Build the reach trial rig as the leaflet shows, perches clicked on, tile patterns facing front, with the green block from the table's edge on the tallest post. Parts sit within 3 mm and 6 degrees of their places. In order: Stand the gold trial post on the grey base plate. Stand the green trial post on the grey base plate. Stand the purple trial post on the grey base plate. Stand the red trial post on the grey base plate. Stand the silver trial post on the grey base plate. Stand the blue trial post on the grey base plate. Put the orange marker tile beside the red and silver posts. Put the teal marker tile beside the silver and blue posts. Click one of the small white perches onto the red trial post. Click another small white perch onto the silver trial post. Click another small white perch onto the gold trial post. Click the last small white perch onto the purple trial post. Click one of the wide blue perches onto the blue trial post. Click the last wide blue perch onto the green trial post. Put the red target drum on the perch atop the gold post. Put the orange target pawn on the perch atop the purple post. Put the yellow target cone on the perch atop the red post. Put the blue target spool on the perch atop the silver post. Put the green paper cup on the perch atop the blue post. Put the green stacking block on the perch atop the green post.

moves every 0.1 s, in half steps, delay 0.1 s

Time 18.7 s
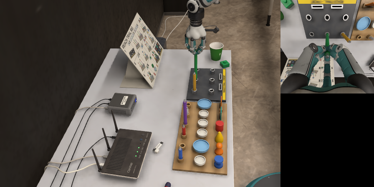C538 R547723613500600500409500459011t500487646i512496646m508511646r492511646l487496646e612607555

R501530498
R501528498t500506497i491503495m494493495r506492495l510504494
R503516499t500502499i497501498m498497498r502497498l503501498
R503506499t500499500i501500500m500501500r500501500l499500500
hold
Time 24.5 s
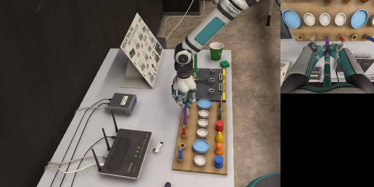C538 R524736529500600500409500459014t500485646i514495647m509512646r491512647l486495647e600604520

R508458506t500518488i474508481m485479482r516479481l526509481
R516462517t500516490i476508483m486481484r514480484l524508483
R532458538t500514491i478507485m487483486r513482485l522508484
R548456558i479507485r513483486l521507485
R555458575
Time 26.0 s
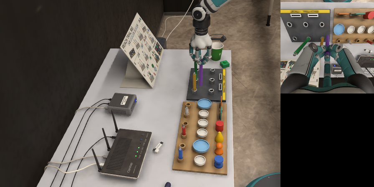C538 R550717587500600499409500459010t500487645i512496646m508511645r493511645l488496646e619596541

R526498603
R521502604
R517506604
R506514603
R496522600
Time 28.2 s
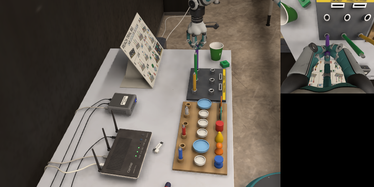C538 R552729637500600500409500459010t500487645i512496646m508511645r492510645l488496646e611619568

R503516499
R501524498
R503528499
R503526499t500510494i484506490m490487490r510487490l517506489
R504516497t500504498i494502497m496495497r504495497l506502497
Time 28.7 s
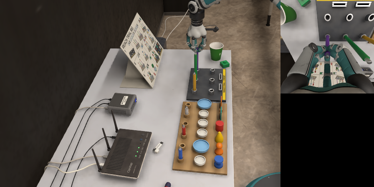C538 R552735637501600501409501459010t500487645i512496646m508511645r492510645l488496646e609622569

R501504498t500499500i501500500m500501500r499500500l499500500
hold
Rm500500499r500500499
Rt500499499i500500499m500500499r500501499l500500499
Rt500497500i503499500m502502500r499502500l498499500
Rt500492500i508497500m505506500r495506500l492497500
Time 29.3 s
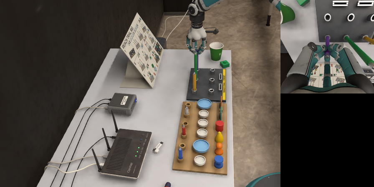C538 R552736637500600501409501459016t500484645i515495646m509513645r491513646l485495646e609622569

Rt500493501i509497501m505507501r495506501l491497500
Ri506498501m503505501l494498500
hold
R504488497
R504472497
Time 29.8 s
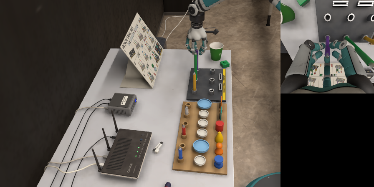C538 R552735637500600501409501459030t500477646i523493647m513519646r486518646l478493646e609622569

R501454494
R498438487
R492432468t500499500r500501500
R484434441
R480448419
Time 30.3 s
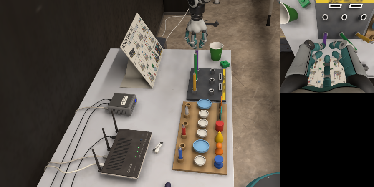C538 R550720630500600501409501459031t500476646i523493647m513519646r486519646l478493646e612612562

R478464406
R478480402
R478492402
R478502402
R479508400497500501500
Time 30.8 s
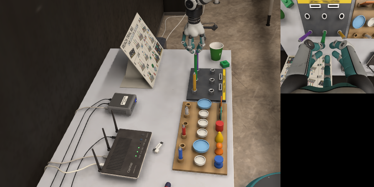C538 R543716604500600501409501459031t500476646i523493647m513519646r486519646l478493646e613603548

R481514401
R481518401
R480520403
R481522404
R481524404
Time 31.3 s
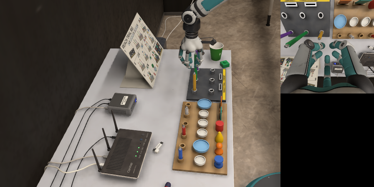C538 R537721577500600501409500459031t500476646i523493647m513519646r486519646l478493646e611600538

R480526403
R479526405
R480528407
R480530407
R480532407
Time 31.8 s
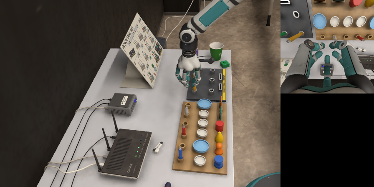C538 R530730548500600501409501459031t500476646i523493647m513519646r486519646l478493646e605601528

R479534409
R479534409
R479536409
R478538411
R479538416
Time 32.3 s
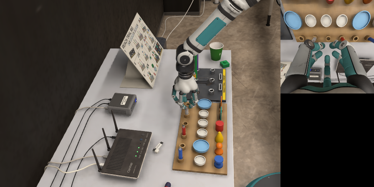C538 R524740525500600501409501459031t500476646i523493647m513519646r486519646l478493646e597606519

R481536426
R486532445
R493526467
R499516486
R502506496
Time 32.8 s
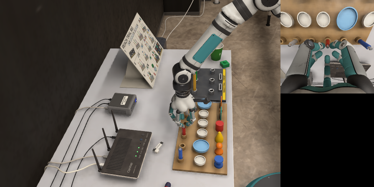C538 R520748511500600501409501459031t500476646i523493647m513519646r486519646l478493646e591612513

hold
hold
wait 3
R504498505
R503498506
R503498504
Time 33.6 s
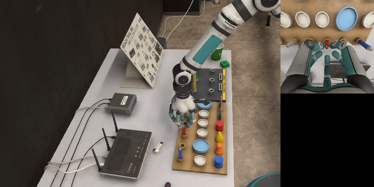C538 R520748512500600500409500459031t500476646i523493647m513519646r486519646l478493646e591612513

hold
hold
R502518501
R502538501
R503546499
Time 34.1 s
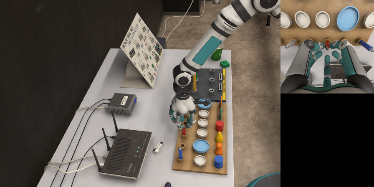C538 R520753512500600500409500459031t500476646i523493647m513519646r486519646l478493646e589615513

R503540499t500501500i498501500m500499500r501499500l501500500
R504524502t500504500i495502500m498496500r503496500l504501500
R504508502t500508500m495494500r505493500l507502500
R504500502497500501500i495502500m497497500r503496500l504502500
Ri495502500m497496500r503496500l504502500
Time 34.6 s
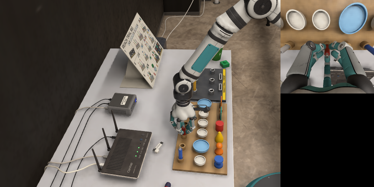C538 R520759512500600500409500459019t500483646i518494647m510515647r490514647l483494646e586618513

R504498502500500500500t500504500i495502500m498496500r502496500l504502500
Rt500503499i495501497m497496498r503495497l504501498
R502498501t500512494i483505490m490486490r511485490l516505491
R502494501t500514492i481506487m488484487r512483487l519506488
R502480501t500514492r512484487l518506488
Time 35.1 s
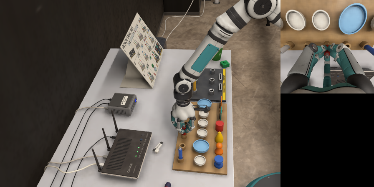C538 R520759512500600500409500459011t500487646i512496645m508511645r492511646l487496645e586618513

R504466502t500511493i486505491m491488491r510487490l514505491
R505466507t500510494
R510470515r509487491
R520474534t500511494r509486490
R532476554
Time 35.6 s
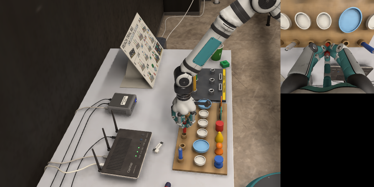C538 R522751515500600500409500459011t500487646i512496645m508511645r492511646l487496645e591612515

R543476573
R549476583
R551478587
R553480587
R553482587
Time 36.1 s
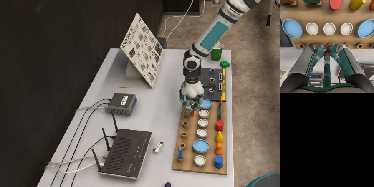C538 R535745537500600499409499459011t500487646i512496645m508511645r492511646l487496645e600605525

R553486587
R553490587t500512492i484505490m490487490r511485489l516506490
R551492587t500511494i487504492m492489492r509487491l513505492
R551496587t500512492i485505490m490487490r510485489l516506490
R553498587t500514491i482506488m488484488r512482487l519506488
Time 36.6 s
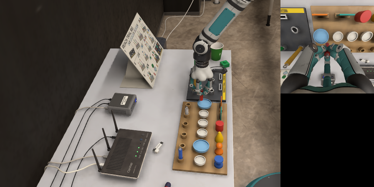C538 R549743561500600499409499459011t500487645i512496645m508511645r492511646l487496645e608601535

R553498587t500516489i479507485m487482485r514481484l521507485
R551502587t500517489r514480483
R548514580m486481485l521508485
R542526570i478507485m486481484r514479483l522508484
R527532546
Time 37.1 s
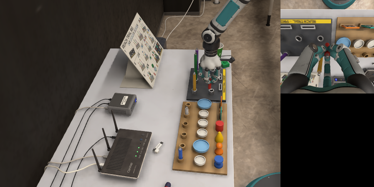C538 R562746583500600499409499459010t500487645i512496645m508510645r492511645l487496645e612603547

R515532522
R506520506
Rt500512493i485505491m490487490r510485489l515505490
R503498499502500501500i486505491
hold
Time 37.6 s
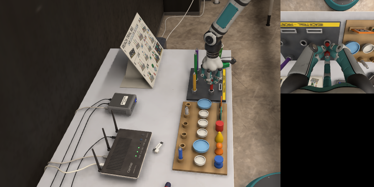C538 R564751586500600500409500459010t500487645i512496645m508510645r492511646l487496645e610605550

R503498499l515506491
hold
Rm491488491r510486490
R501498498
hold
R501498498t500512493i487504492r509486490l514505491
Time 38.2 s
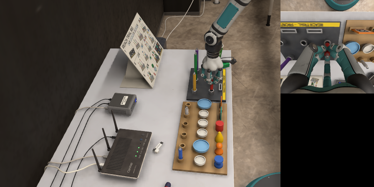C538 R564751586500600500409500459010t500487645i512496645m508511645r492511646l487496645e610605550

hold
hold
R503514499
R503530499501500498500
R503536499
R501530498t500509495i490503495m493491494r507489493l511504494
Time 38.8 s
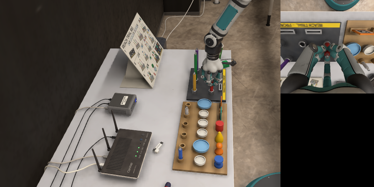C538 R564756586501600500409501459010t500487645i512496645m508510645r492511646l487496645e607609551

R503518499t500503498i497501498m498497498r502496498l504501498
R503506499t500499500i500500499m500501500r500501500l499500500
R503502499i501500500
Rt500499500m500501500r500500499
Ri501500500m501500500r499500500l499500500
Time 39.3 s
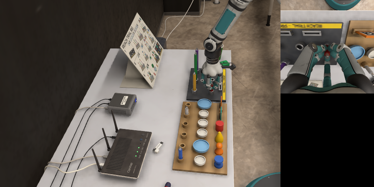C538 R564759586501600501409501459014t500485646i514496646m509512646r491513646l485495646e606610552

Rt500497500i503499500m502502500r498502500l497499500
Rt500492500i508497500m505506500r495506500l493498500
Rr495506500l493498500
Rt500495501i505498501m503505501r497505501l495498501
R503494499
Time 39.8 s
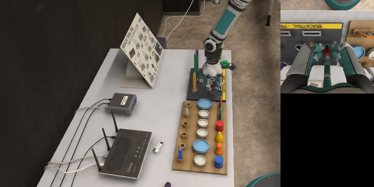C538 R564759586501600500409501459028t500478646i521493646m513517646r487518646l479493646e606610552

R503480499i501500501
R501464498
R501448494
R499440486t500499500i501500500m501501500l499500500
R483446468
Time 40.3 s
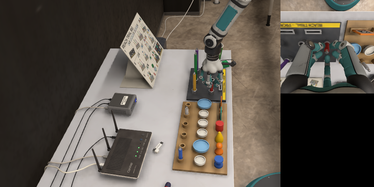C538 R563751585500600501409501459031t500477647i522493647m513519646r486519647l478493646e611604548

R462458452
R443472442
R430482435
R428488432
R429492430499500502500
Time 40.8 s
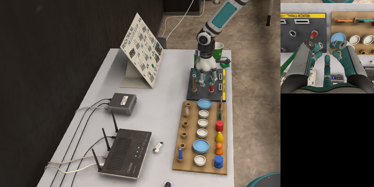C538 R549742570501600501409501459032t500476647i523493647m514520646r486519647l477493646e607602538

R431500426
R432508427
R442524430
R450534437
R468536458
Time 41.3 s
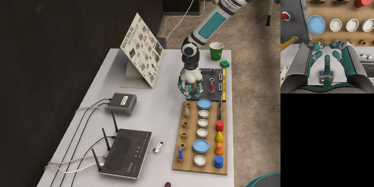C538 R530747549501600501409501459032t500476647i523493647m514520646r486519647l477493646e596609530

R485532478
R497518494
hold
R504498502499500502500
hold
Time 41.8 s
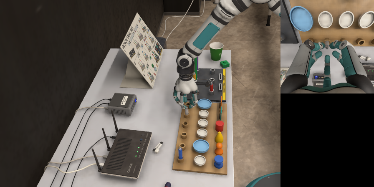C538 R527751546500600501409500459032t500476647i523493647m514520646r486519647l477493646e593612529

R502502501
R501518503
R501534503
R502542501497500501500
R502540501t500502500i498500500m499499500r501498500l501500500
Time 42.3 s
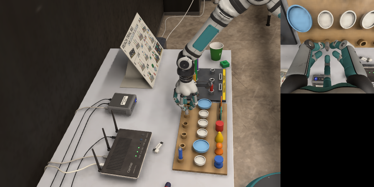C538 R527758546500600500409500459032t500476647i523493647m514520646r486519647l477493646e590616531

R504524502t500506500i495501500m497496500r503495500l505501500
R504508502t500506500i492502500m495493500l508503500
R504500502t500505500i495502500m497496500r504495500l505502500
Rt500505500i494502500m497496500r504495500l505502500
Rt500503499i496502498m497497498r503496498l504501498
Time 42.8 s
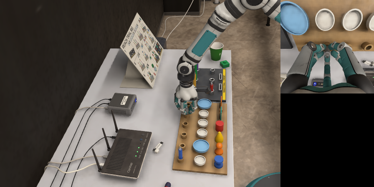C538 R527761546500600499409499459019t500483647i517495647m511514647r490514647l483495647e588618531

Rt500512494i483505490m490486491r510486490l517505491
Rt500502500i499500500m499498500r501499500l502501500
Rt500505498i492503496m496495497r505493496l507502497
Rt500512493i482506489m490486490r511484489l516506490
R504498502t500517489i476508483m486481484r515479483l522507484
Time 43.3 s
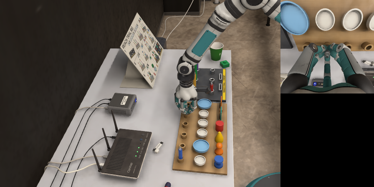C538 R527761546500600499409499459012t500486646i513496646m508511646r492511647l487496646e588618531

Rt500514491i480507486m489484487r513482485l519506486
Rt500512492i482506488m490486489r512484487l517506488
Rt500512493i483506489m490487490r511485488l516506489
Rr511484488
R502488501t500513492i481506487m489485488r512483486l518506488
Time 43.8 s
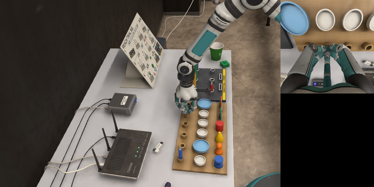C538 R527761546500600499409499459010t500487646i512496646m508511645r492510646l488496645e588618531

R502472501
R506458506
R511452513
R525450529
R541450550
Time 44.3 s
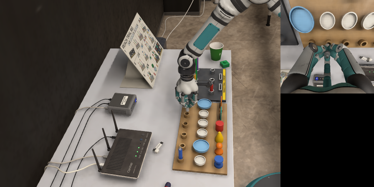C538 R530751549500600499409499459010t500487646i512496646m508510645r492510646l488496645e595611532

R554452565
R560460573
R561470576
R563476577
R562480579
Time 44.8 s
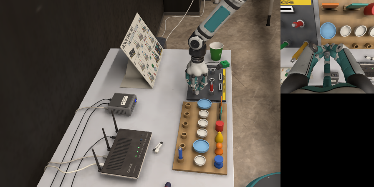C538 R545741569499600499409499459010t500487646i512496646m508510645r492510646l488496645e607603539

R560484582
R557490585
R553498587
R548508587
R545522585
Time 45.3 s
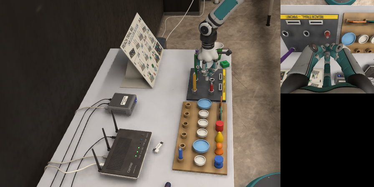C538 R561741595499600499409499459010t500487646i512496646m508510645r492510646l488496645e614603549

R541536579
R536548569
R526548553
R515540531
R509526512
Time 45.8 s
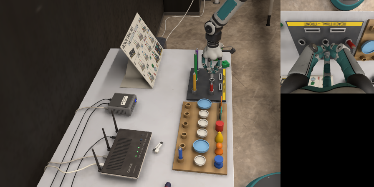C538 R568753609500600499409499459010t500487646i512496646m508510645r492510646l488496645e613611561

hold
hold
hold
R501498498
hold
R499498497
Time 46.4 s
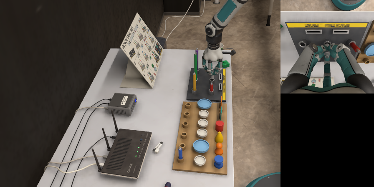C538 R568753609500600499409499459010t500487646i512496646m508510645r492510646l488496645e613612562

hold
Ri481507487m489486489l518507488
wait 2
R503514499
R503530499503500499500
R501534498
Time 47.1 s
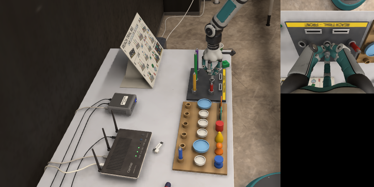C538 R568756609500600499409500459010t500487646i512496646m508511645r492510646l488496645e611614563

R501530498503500499500t500510494i485505491m491489492r510487490l514506491
R503518499t500504498i495502497m497496497r504495497l505502497
R504508497t500499500i501500500m501500500r499500500l499500500
hold
Rt500499500m500501500r500500499
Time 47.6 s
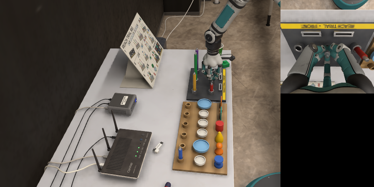C538 R568761609500600501409501459014t500485646i514495646m509512646r491512647l486495646e609616564

Ri501500500m500501500r500501500l499500500
Rt500497500i503499500m501503500r499502500l498499500
Rt500492500i508497500m504506500r495507500l493498500
Rm505506500r495507499l492497500
Rm504504501r496505501l494498501
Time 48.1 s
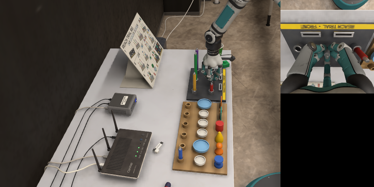C538 R568762609501600501409501459026t500478646i520494646m512517645r488517646l481494646e609617564

R500494500m502502501r499502501
R500478500
R502460496t500500501
R507444488
R509436475t500499500m500501500r499501500
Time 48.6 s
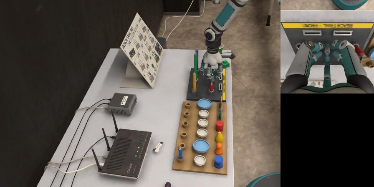C538 R568756609500600501409501459030t500477647i522493646m514518646r486519647l478493647e612612561

R498442449
R484456423
R471472407
R460484401
R455494403
